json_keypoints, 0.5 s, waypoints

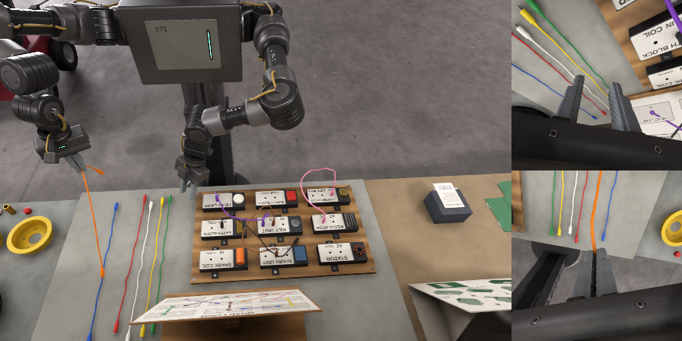R 505 -280 367, 0 0 -100, 43 -90 1, 3. L 474 -22 175, 30 -29 -91, 70 72 0, 31. Base. Camera 1060 174 1032, -61 3 -79, 5 100 0
{"right": {"points": [504.6, -279.8, 486.8, 500.2, -270.1, 366.8, 509.9, -290.6, 366.9]}, "left": {"points": [438.0, 12.8, 284.4, 491.8, -3.9, 175.3, 455.9, -40.7, 175.4]}, "base": [0.0, 0.0, 0.000]}

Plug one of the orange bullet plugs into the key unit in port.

{"right": {"points": [477.3, -176.7, 490.4, 473.1, -167.4, 370.5, 481.8, -185.8, 370.4]}, "left": {"points": [429.1, -41.7, 182.4, 497.2, -44.8, 73.8, 433.9, -109.4, 73.6]}, "base": [0.1, 0.0, 0.000]}
